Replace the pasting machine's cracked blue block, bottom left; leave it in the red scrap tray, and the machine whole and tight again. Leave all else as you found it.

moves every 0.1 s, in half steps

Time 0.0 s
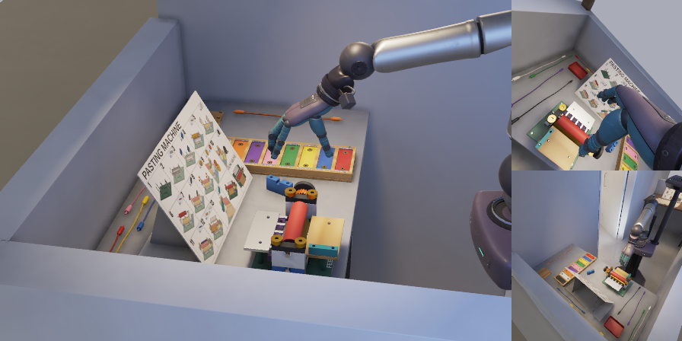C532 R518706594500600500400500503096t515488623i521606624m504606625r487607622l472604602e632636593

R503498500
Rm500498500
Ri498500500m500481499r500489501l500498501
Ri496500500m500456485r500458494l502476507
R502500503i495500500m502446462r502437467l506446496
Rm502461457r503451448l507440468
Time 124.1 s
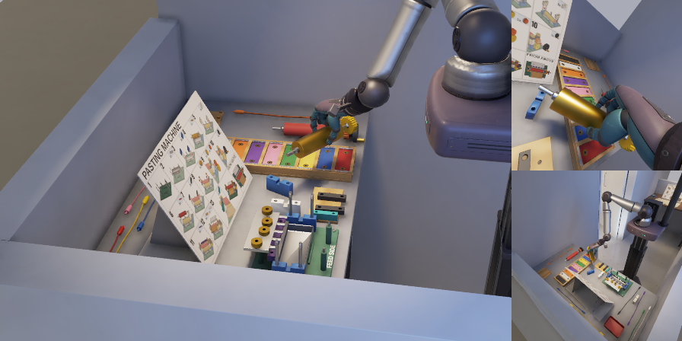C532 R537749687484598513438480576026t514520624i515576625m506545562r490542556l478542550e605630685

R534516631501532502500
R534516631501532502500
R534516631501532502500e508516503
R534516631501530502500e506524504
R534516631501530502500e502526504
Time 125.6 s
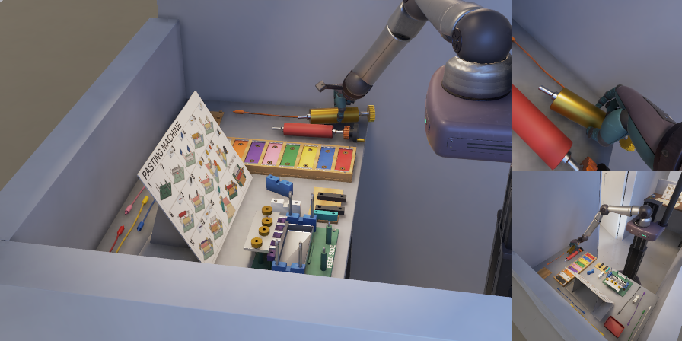C532 R555774761492598519494480598026t514520624i515576625m506545562r490542556l478542550e596657685

R503516496
hold
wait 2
R501500497t503525493i503473493
R501498497t500499500i500499500
R501496497t500498500i500502500
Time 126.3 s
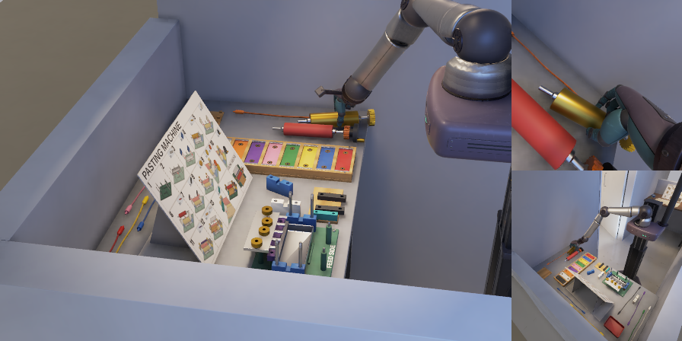C532 R555777761492598520494480598027t514518624i514577625m506545562r490542556l478542550e595660684

R503488496t500497500i500504500
R502448495500498500500t500488499i500510500m500499503r500499502l500499501e516452510
R501408488501496502500t501477499i501522500m500499506r501497503l501497503e527410513
R492392459499488503500t501479500r500499506l500499504
R485406422498480505500t501488500i501509499m500500506r500500504l500500505e557394506
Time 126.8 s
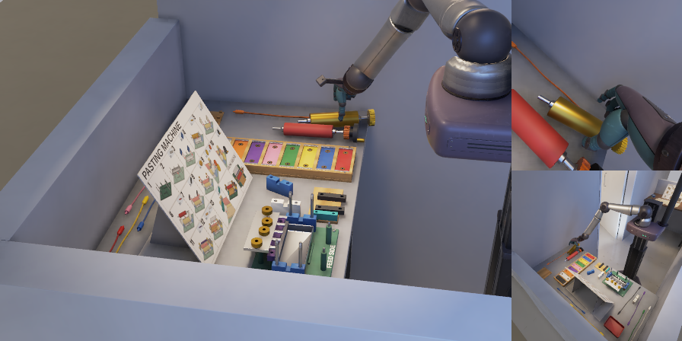C532 R555765759491598520492479597060t514497624i515599625m506544568r490540560l478540553e599648686

R477434390496474506500m500500505r500500503l501499505e564422503
R473452372496470506500t500501500m500499505r500500502e563442499
R469466365495470507500r500500502l501499503e553458498
R470470363495470507500r500500502e547464496
R469470361494470505500r500500502e538474496
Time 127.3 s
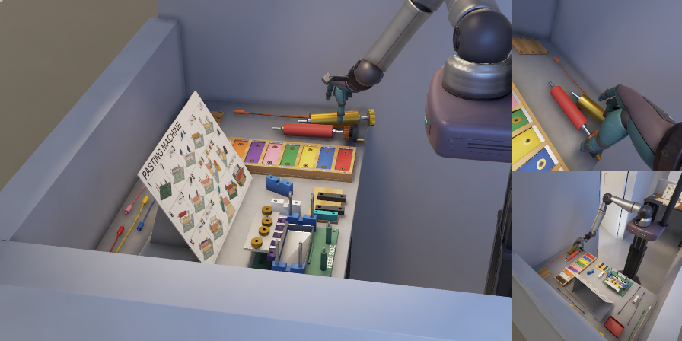C532 R548754734484597515474481595062t515495624i515600625m506543574r490540564l479539559e611634686

R469472361494470505500r500500502
R470470363494470505500
R470472363494470505500
R470472363494470505500e512486496
R470472363494472505500e510492497
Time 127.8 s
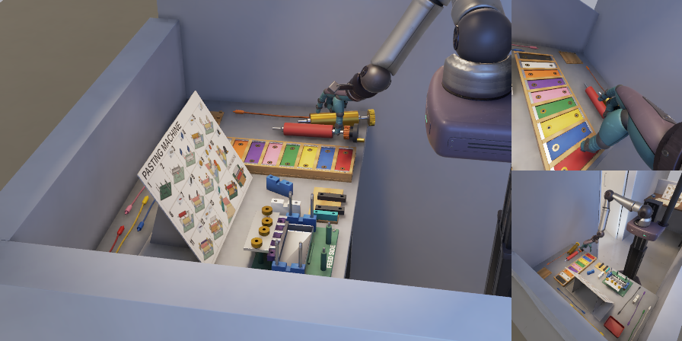C532 R542749708478597508456483588061t515495624i515600625m506543574r490540566l479539560e615629685

R469472361494472505500
R469472361494472505500
R467472362494470505500
R468472364493470504500e478496500
R468472364493470504500e471500501
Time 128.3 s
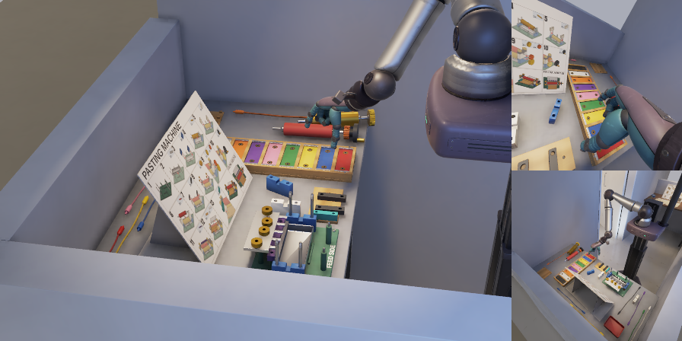C532 R534743676474596498438485577061t515495624i515600625m506543574r490540566l479539560e613628685

R470472363493470504500e464504500
R470472363495470503500e454502501
R470472363494472501500e446506501
R468472364492472502500
R468472364492470502500
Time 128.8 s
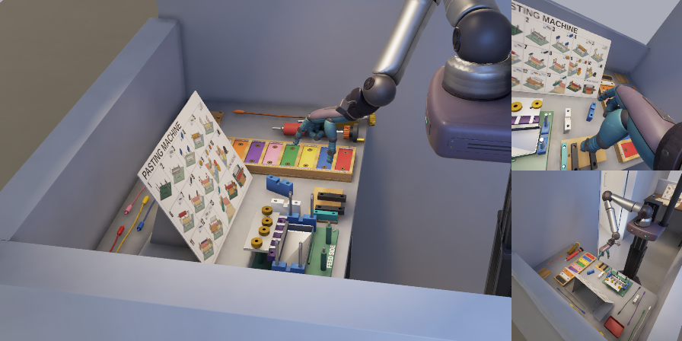C532 R527737647474596488423487563061t515495624i515600625m506543574r490540566l479539560e603629685

R468472364492470502500
R470472363492470502500e417514487
R467472362492472502500e411514485
R470472363492472502500e408518478
R468472364494470501500e401514470
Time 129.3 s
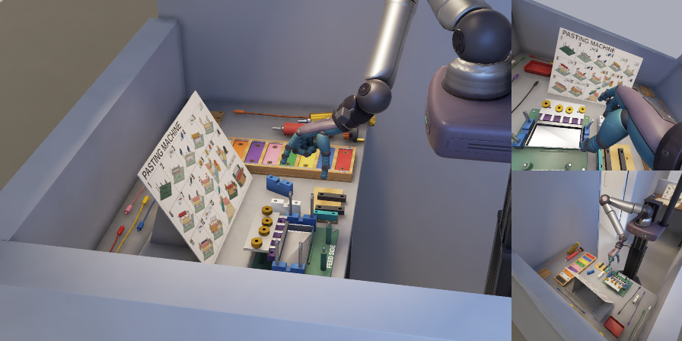C532 R520731618476594477412489546061t515495624i515600625m506543574r490540566l479539560e585631682

R470472363494470501500e398512463
R468472364493470499500e398510456
R469476365493472499500
R471498373493472499500
R475530391494474501500
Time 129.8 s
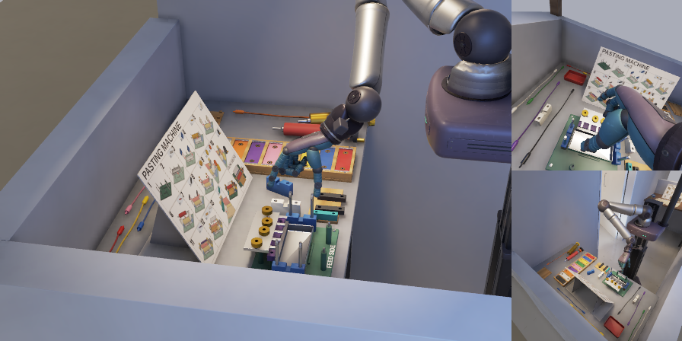C532 R513727589483593468404491526061t515495624i515600625m506543574r490540566l479539560e563634673

R485572427494482501500e443588468
R494608463e474614484
R501632488e493626490
R504640498e502626486
R504642500e507620483
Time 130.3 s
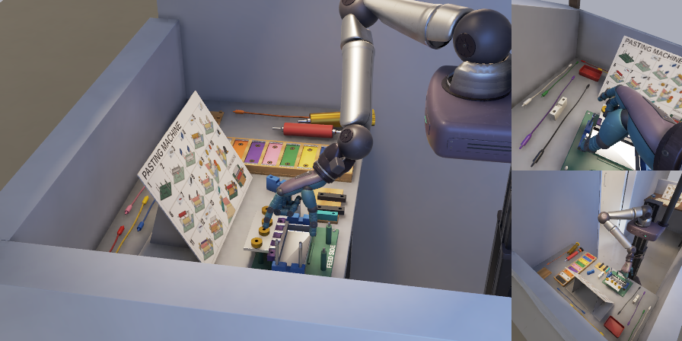C532 R511748580485592464402492519061t515495624i515600625m506543574r490540566l479539560e556655668

R503636501e510608479
R503620501e511594478
R503596501e501566475
R503560501e494536480
Re491512487
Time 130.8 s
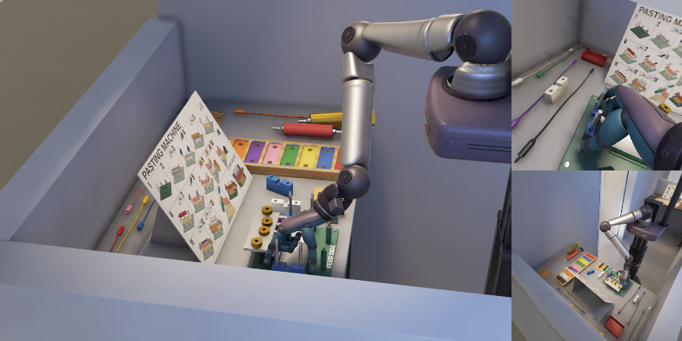C532 R511772580485592464402492519061t515495624i515600625m506543574r490540566l479539560e557673664

hold
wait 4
R503498501
hold
hold
Rt500507500i499488500
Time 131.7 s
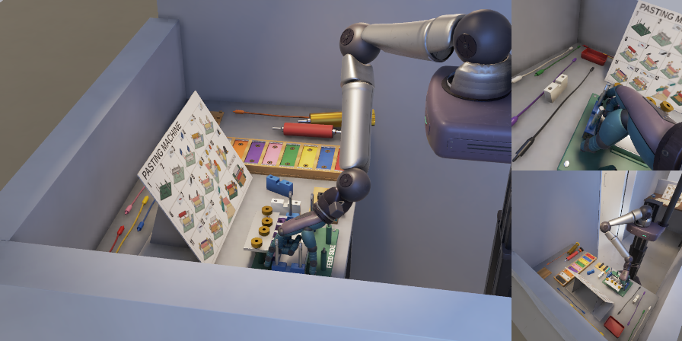C532 R511773580485592465402491519061t515495624i515599625m506543574r490540566l479539560e556673663

hold
Rt500506500i500495500
Rt500506500i500503500
Rt501508501i501490501r500500499l500500499
Rt501518500i501478500m500500497r500500497l500500498
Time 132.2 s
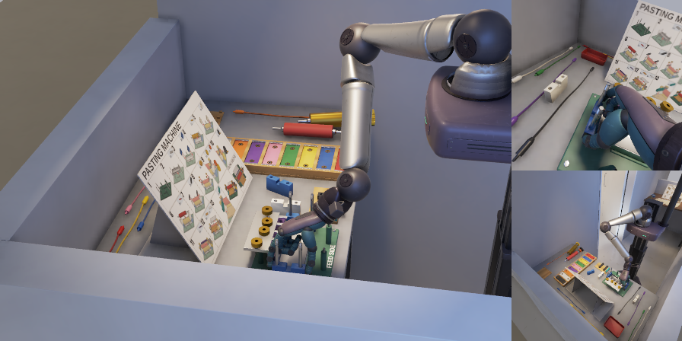C532 R511773580485592465402492519048t515505624i515593625m506543574r490540566l479539560e556673663

Rt501529497i502467497l501500497
Rt502532496i503465496m500500497r500500497
R500498500m500500497r500500497l501501497
R498494501t501528497i503468497m500500497r500500497
R496480502t501526498i502471498m500500497r500500497l500500498
R498460501t501524498i502474498m500500497r500501497l500500498
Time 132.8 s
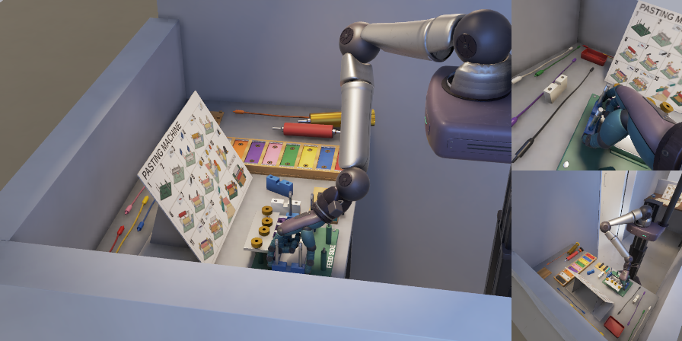C532 R511772580485592464402492519046t515505625i515590625m506543568r490540560l479540555e556672663

R500434500t501523498i501475498m500500497l500500498e493452513
R500412500i501475498m500500497r500501498l500501498e493434517
R500396500e493420517
R501388502t502523499i502477499m500501498r499501498l500501499e496410518
R502382499t501521499i501479499l500501499e495404512
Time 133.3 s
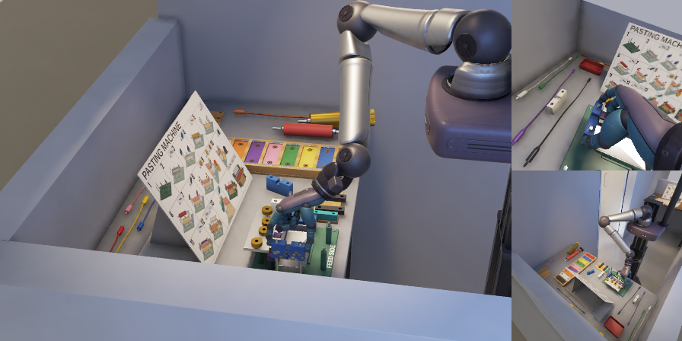C532 R510757580485592464402492519047t515504624i515589625m506543564r490541557l479541552e555659667

R502382499t501520499i501480499m500501499r500501499e498400510
R502402499i501481499r500502499l500501499e499414507
R503440501
hold
hold
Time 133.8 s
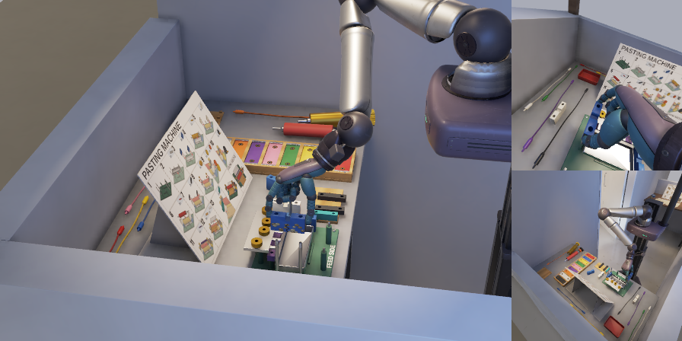C532 R510737580485592465402491519048t515504624i515589625m506545563r490543555l478542551e555644668

R502498499
hold
Rt501519500i501482500
B507502500
B520505500
Rt501525498i502476498 B535508500
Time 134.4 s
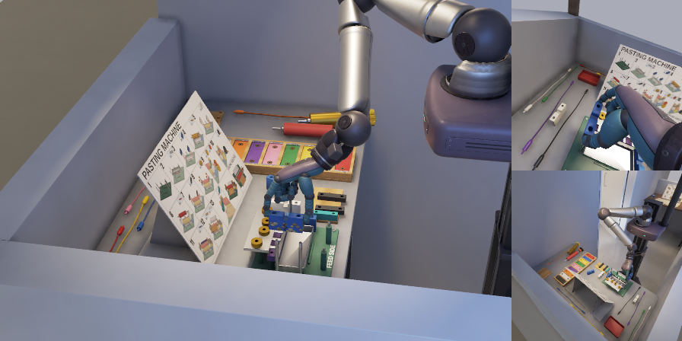C532 R508737580485592464402491519048t515504625i514590625m506545563r490543555l478542551e551644668

Rt502530497i503471497 B546510500
Rt502532496i503470497 B552512500
Rt501529497i502471497 B553513500
Rt501527498i501473498 B549512501
Rt501525498i501474498 B541510501
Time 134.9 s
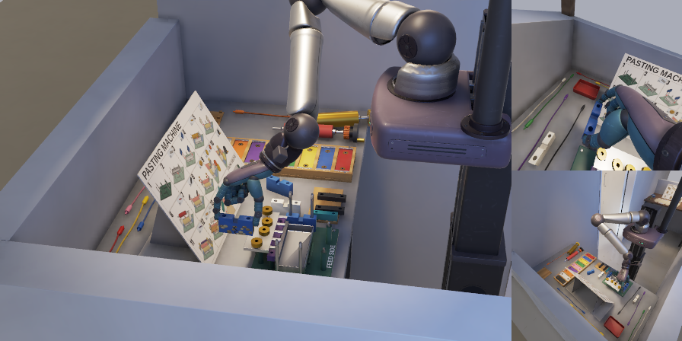C532 R482737579485592464402492519047t515504625i515589625m506545563r490543555l478542551e524644667

Rt502524498i502476498 B529507500
B515503499
Rt501523499i502477499
Ri501478499
Rt501522499i501479499
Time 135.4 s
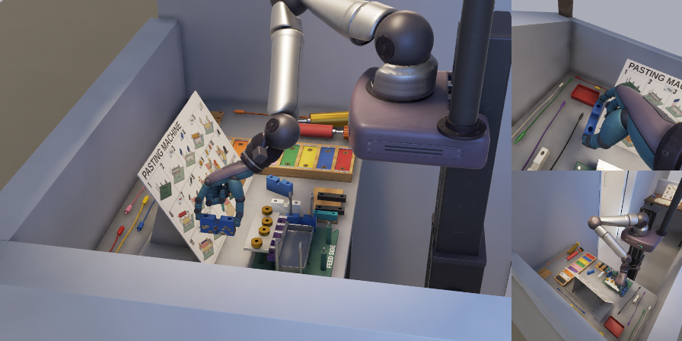C532 R472737579485592465402491519048t515504625i515589625m506545563r490543555l478542551e516644667

hold
Rt501524498i502478499
hold
Rt501523499
hold
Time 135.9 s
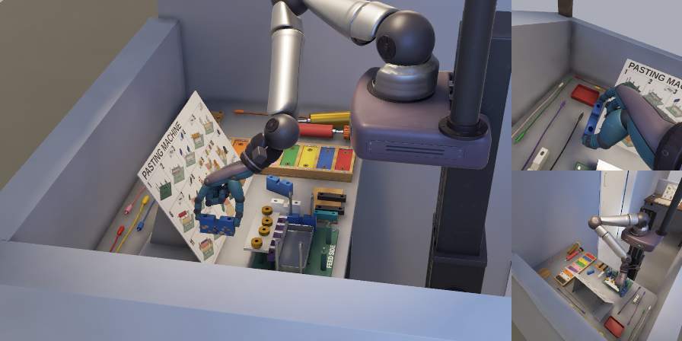C532 R471737579485592464402492519048t515504624i515589625m506545563r490543555l478542551e516644667

Rt501521499i501479499
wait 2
R472504494500516500500
R441510490500532500500
R416518485500544500500i501480499e446554447
R409524484500548500500t501521499
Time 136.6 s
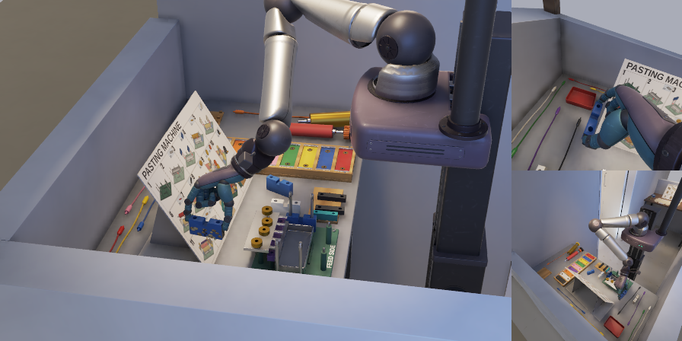C532 R463739578480592467406492533048t515504624i515589625m506545563r490543555l478542551e510648662

R409528484500548500500
R409528484501548502500
R409530484501550502500e452564424
R408530482501550502500
R408530482500550500500
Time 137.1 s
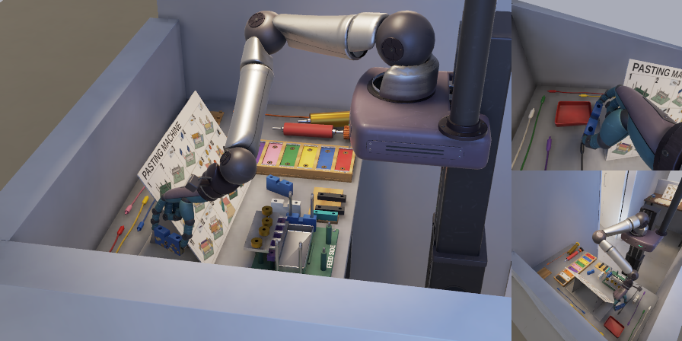C532 R443745575470592476423491563048t515504624i514589625m506545563r490543555l478542551e500661648

R409530484500548500500
R411534485500548500500
R418542484500548500500e471556400
R435562486500542500500
R455580492500536500500
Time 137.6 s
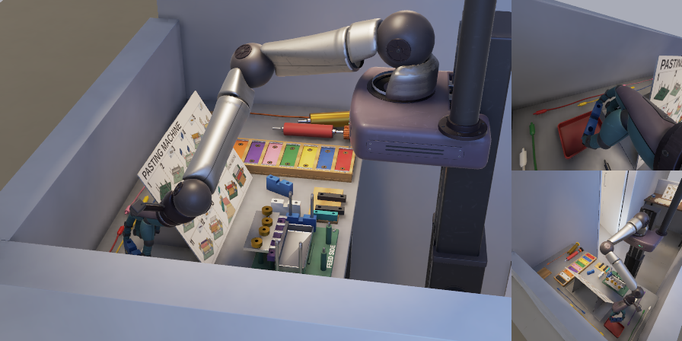C532 R425752572464592486447492584048t515504624i514589625m506545563r490543555l478542551e492672628

R479564498501522502500
R492536502
hold
hold
R503498501t500520499
